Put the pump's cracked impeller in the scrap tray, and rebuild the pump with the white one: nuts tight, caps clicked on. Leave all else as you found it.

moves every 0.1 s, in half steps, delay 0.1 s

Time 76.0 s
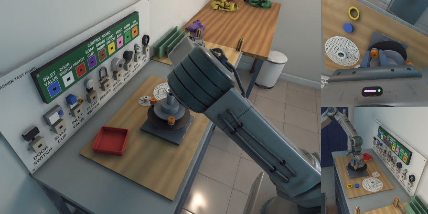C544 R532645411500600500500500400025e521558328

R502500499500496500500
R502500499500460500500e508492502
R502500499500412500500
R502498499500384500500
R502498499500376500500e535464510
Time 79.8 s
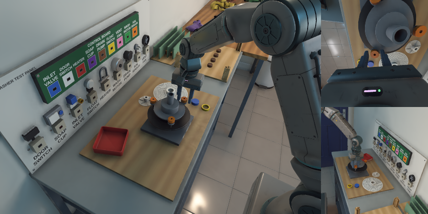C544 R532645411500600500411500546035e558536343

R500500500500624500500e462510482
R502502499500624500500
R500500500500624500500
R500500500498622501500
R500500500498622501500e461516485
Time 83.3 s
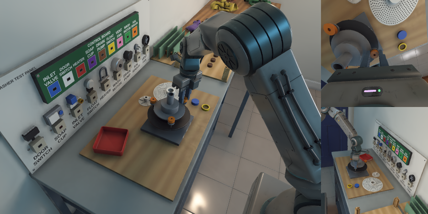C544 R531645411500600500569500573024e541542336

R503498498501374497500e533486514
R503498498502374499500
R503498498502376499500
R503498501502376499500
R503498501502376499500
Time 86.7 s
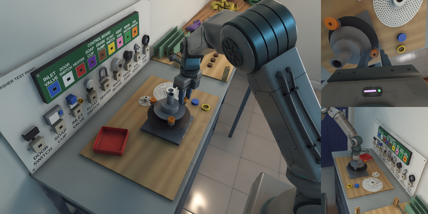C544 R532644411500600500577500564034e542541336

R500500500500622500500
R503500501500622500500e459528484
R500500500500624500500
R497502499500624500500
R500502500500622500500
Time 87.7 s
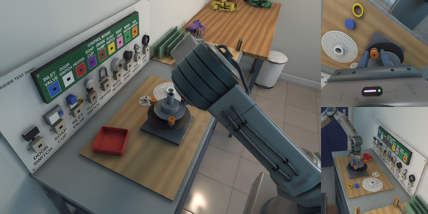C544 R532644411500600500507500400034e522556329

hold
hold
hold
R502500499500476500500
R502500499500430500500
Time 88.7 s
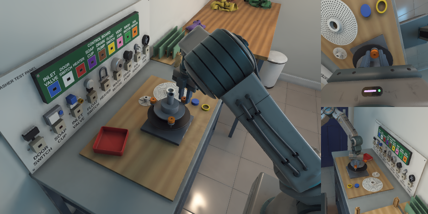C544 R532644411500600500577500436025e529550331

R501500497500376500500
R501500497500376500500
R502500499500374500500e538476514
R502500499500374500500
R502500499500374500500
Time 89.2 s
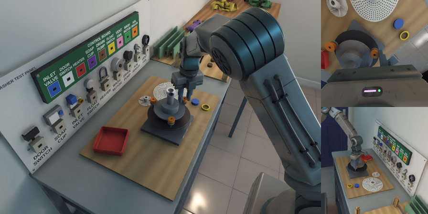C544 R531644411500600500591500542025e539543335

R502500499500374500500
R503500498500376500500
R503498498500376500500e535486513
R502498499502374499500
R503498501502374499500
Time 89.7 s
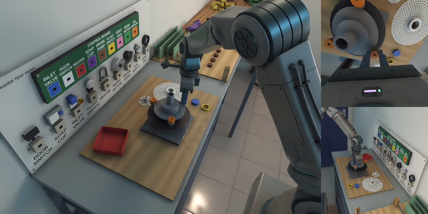C544 R531644411500600500502500600025e549538339

R503496501500376500500
R503496501500376500500
R503494501503374501500e531490511
R503494501501398502500
R503494501500446500500
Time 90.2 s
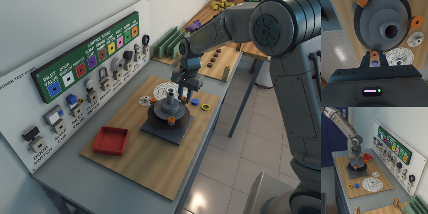C544 R532644411500600500410500544025e558536343

R501498502500484500500
hold
hold
R500482500502518499500
R501464497500534500500
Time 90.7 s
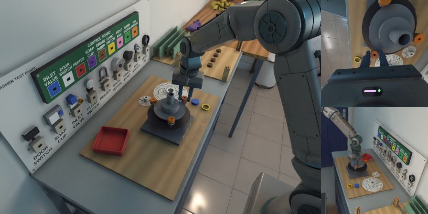C544 R532643411499600500402500521025e560536344

R498450482500542500500
R493450464500542500500
R485462433500542500500
R482480409500542500500
R482504399499544498500
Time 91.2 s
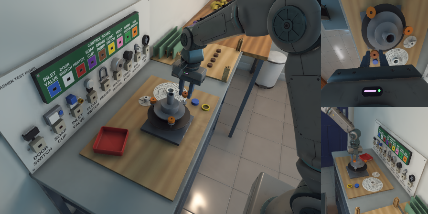C544 R530633404499600500416499554025e562530334

R481522400497542499500
R480536403498542501500
R481542405500542500500
R481546405500542500500
R481546405498542501500
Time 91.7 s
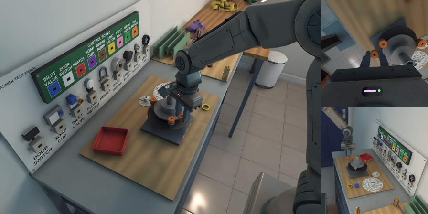C544 R525639378500600501442499582025e563524320

R482546407498544501500e482500464
R482546407498544501500
R481548405500542500500
R482548407500542500500
R482548407498542501500
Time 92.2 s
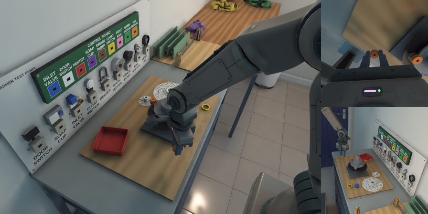C544 R520651353500600501478499598025e558524311

R482550409497542499500
R485554422497542499500
R488554441500540500500
R494544468500526500500
R497528488
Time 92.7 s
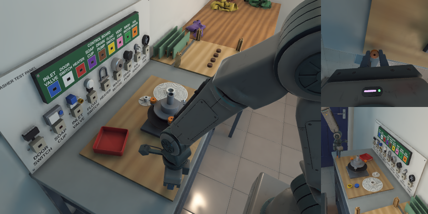C544 R516665332500600500516500599025e547528304

R500512500
R501504502
hold
hold
R500500500
hold
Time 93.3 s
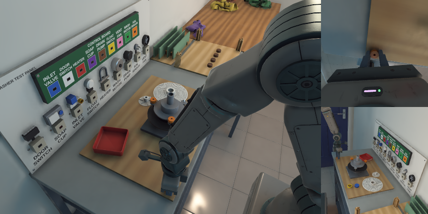C544 R516669330500600500520500598025e544530305

hold
hold
R500500500500500500510
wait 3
R500492500
R500474500
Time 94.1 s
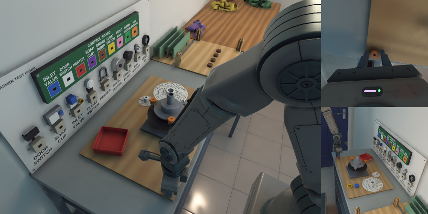C544 R516668330500600500520500598035e544530305

R500456507500518500500
R502448525500562500500
R502448547500602500500
R501452568500618500500
R503456582500620500500
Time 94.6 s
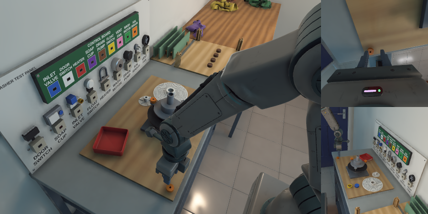C544 R516657337500600500566500575035e551526300

R503458586500622500500
R503458586500622500500e475512495
R503458586500620500500e465518494
R502458584500620500500e460524497
R503458586500620500500e454528503
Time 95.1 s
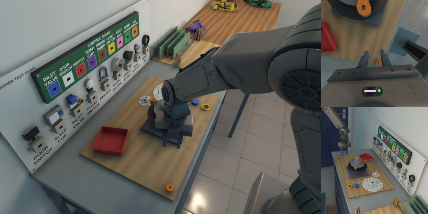C544 R517645359500600500597500475035e546529299

R502458584500620500500e449534507
R501462583500620500500e446540512
R502472573500620500500e442546514
R501490557500620500500
R501510538502620499500
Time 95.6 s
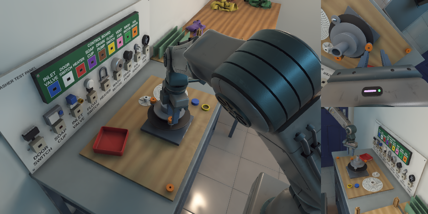C544 R517636380500600499521499402035e533538301

R501532516502620499500
R502540503500620500500
R500538500501620502500e449560488
R500528500500602500500
R500514500500558500500
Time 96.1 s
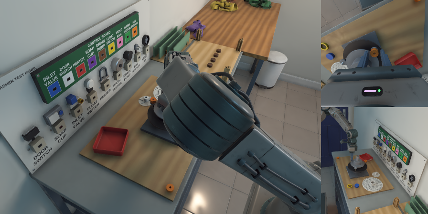C544 R517644383500600500424500436035e518553301

hold
hold
hold
hold
R502500499
R502500499500500500465
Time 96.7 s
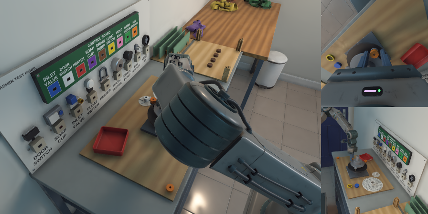C544 R517645383500600500414500448035e516556300

hold
hold
hold
R500500500500482500500
R500500500500438500500
R500500500500400500500
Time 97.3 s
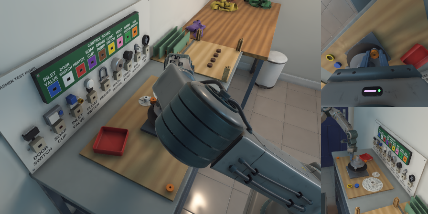C544 R518645383500600500417500445025e516556301

R500500500500384500500e534460516
R500500500500380500500
R499500498500380500500
R499500498500382500500
R499500498500382500500e537466521
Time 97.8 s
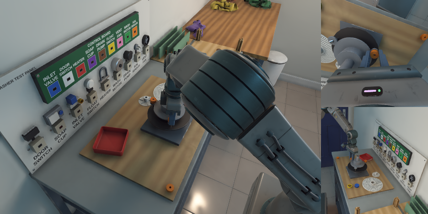C544 R518645383500600500502500400025e525545306

R499500498501380502500
R499500498501380502500
R501500497500382500500
R501500497500382500500e536476522
R501498497500382500500
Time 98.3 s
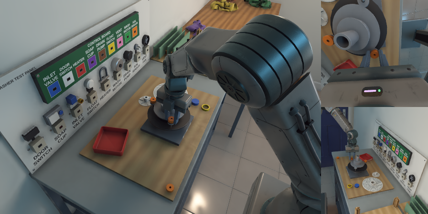C544 R518645384501600500589500455025e536537312

R501498497500382500500
R501498497500382500500
R501498497500380500500
R502498496500380500500e529488519
R502498496500382500500
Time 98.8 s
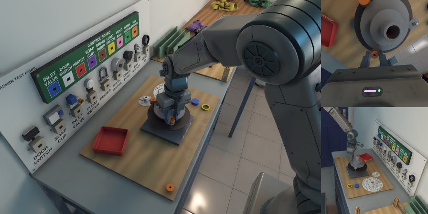C544 R517645384500600500582500557025e545532319

R502498496500382500500
R503498498502382499500
R503498498502382499500
R503498498502382499500
R502498499502382499500
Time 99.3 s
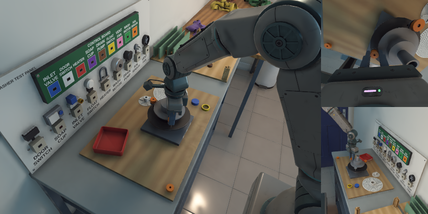C544 R517645383500600500488500599025e552530325

R502498499502382499500e520496516
R503498501502382499500
R503498501502382499500
R503498501500398500500
R501498502501442502500
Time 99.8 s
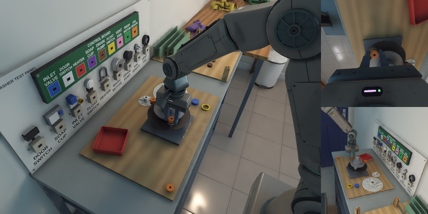C544 R517645383500600500407500536025e558529330

hold
hold
R500498500500502500510
hold
R500500500501504502500
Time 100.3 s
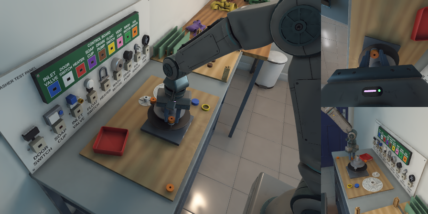C544 R517645383500600500401500512035e560529331

R500500500501540502500
R502500499500588500500
R502500499500616500500e473504477
R500500500500622500500
R499500498498624501500
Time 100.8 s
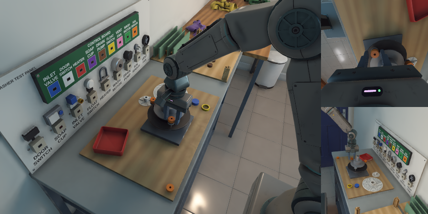C544 R518644383500600500420500560035e557529328

R500500500498624501500
R500500500500624500500
R500500500500622500500e469508477
R500500500500622500500
R500500500498622501500
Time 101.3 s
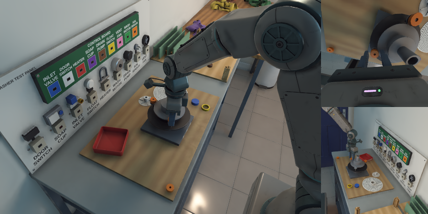C544 R518644383500600500520500598035e550530323

R500500500498624501500
R500502500500624500500
R500500500499624498500e463518472
R500500500498622501500
R500500500500622500500
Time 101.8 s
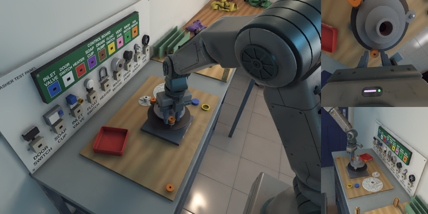C544 R518645383500600500597500524035e542534316

R502500499500624500500e460522471
R499500498500624500500
R500502500500622500500
R501502502500622500500
R500500500500620500500e459536474
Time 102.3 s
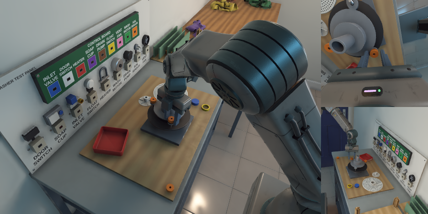C544 R518644383500600500564500423035e532540309

R499500498500582500500
R500500500500536500465
hold
hold
hold
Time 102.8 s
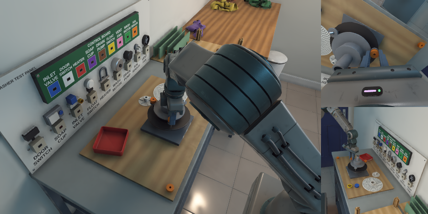C544 R517645383500600500508500400024e526545306

R502500499500494500500
R502500499500458500500
R502500499500410500500
R502500499500382500500e537468524
R502500499500376500500
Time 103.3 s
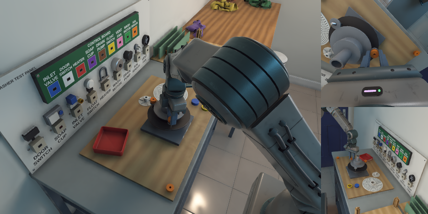C544 R517645383500600500538500408024e529542308

R502498499500376500500
R502498499500374500500
R502498499500374500500
R502498499500376500500e535482525
R502498499500376500500
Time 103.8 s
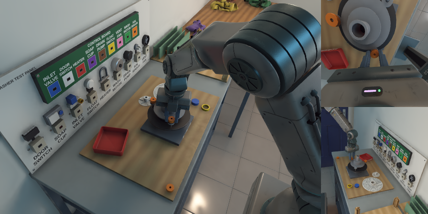C544 R518645383500600500600500495024e540535315

R502498499500376500500
R502498499500376500500
R502498499500376500500
R500498500500376500500
R500498500500376500500e525492517
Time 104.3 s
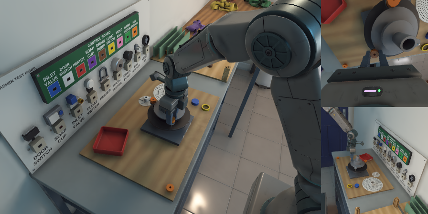C544 R518645383500600500548500588024e548531321

R500498500500376500500
R500498500502376499500
R502498499502376499500
R502498499501376502500
R502498499501376502500
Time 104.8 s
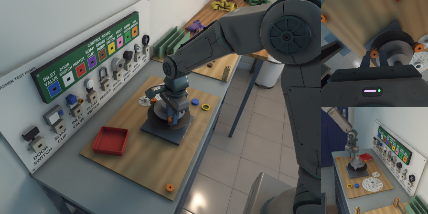C544 R518645383500600500441500581024e555530327

R502498499501380502500
R502498499501418502500
R502498499501464502500
hold
hold
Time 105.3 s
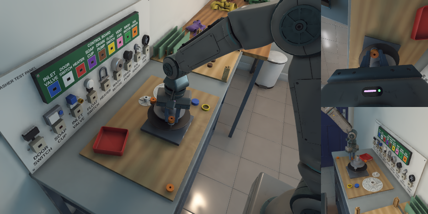C544 R517645383500600500401500512024e560529331

R501498497501502502510
hold
R500498500
hold
R500500500500504500500
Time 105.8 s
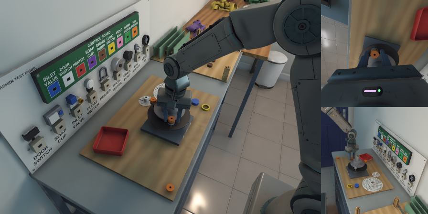C544 R518644383500600500401500512034e560529331

R500500500500540500500e485500488
R500500500500588500500
R499500498500616500500
R500500500500624500500
R500500500498624501500
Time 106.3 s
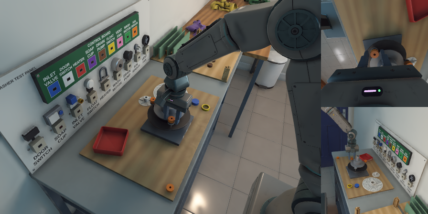C544 R518644383500600500420500560034e557529328

R500500500498622501500
R500500500499622498500e470508476
R500500500499624498500
R500500500500624500500
R501500502500624500500
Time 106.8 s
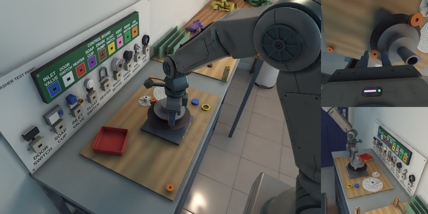C544 R517644383500600500520500598034e550531322

R502500499498622501500e468512476
R499502498500622500500
R500500500500624500500
R501500502500624500500
R500500500500622500500
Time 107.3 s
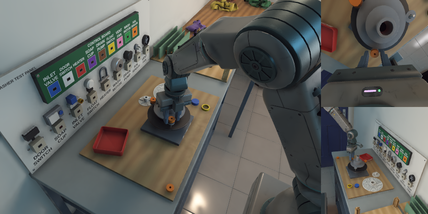C544 R518644383500600500597500524034e542534316

R499500498500622500500e460522471
R500500500498624501500
R500502500500624500500
R500502500500622500500e458532472
R500500500500620500500
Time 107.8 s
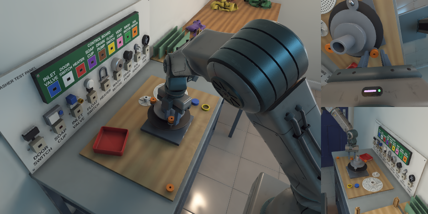C544 R518644383500600500563500423034e532540310

R500500500500582500500
R500500500500534500466
hold
R502500499500500500500
hold
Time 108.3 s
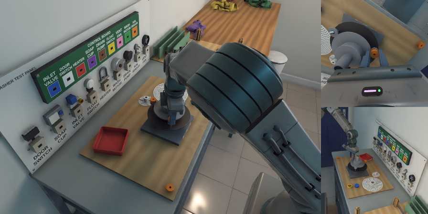C544 R517644383500600500509500400025e526544306

R502500499500496500500
R502500499500460500500
R502500499500412500500
R502500499500382500500e539470523
R502500499500374500500
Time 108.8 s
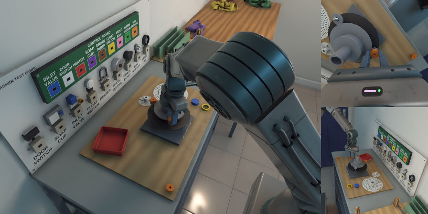C544 R517644383500600500548500412025e529542308

R502498499500374500500
R502498499500376500500
R502498499500376500500
R502498499500376500500e532480524
R502498499500376500500
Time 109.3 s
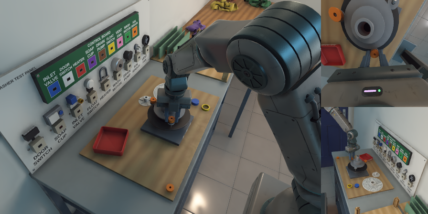C544 R518644383500600500600500506025e540535315

R500498500500376500500
R500498500500376500500
R500498500500376500500
R500498500502376499500
R500498500502376499500e525492517
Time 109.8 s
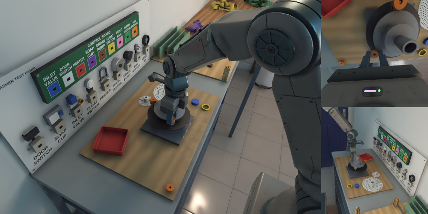C544 R518644383500600500538500593025e548531322

R500498500501376502500
R500498500501376502500
R500498500503378501500
R500498500503378501500
R502498499501376502500e520496513
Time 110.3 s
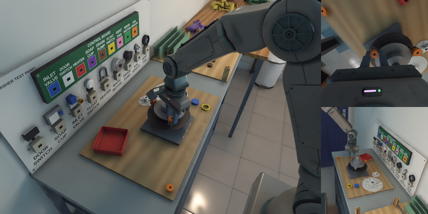C544 R518644383500600500433500574025e555529327

R501498497501380502500
R501498497501418502500
R501498497501464502500
hold
hold
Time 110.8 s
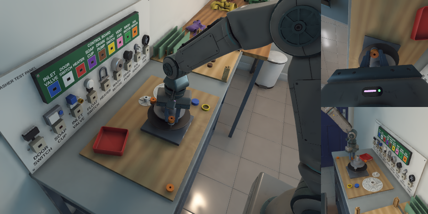C544 R518644383500600500401500511025e559529330

R500500500500500500500
hold
hold
hold
R502500499500502500510
hold
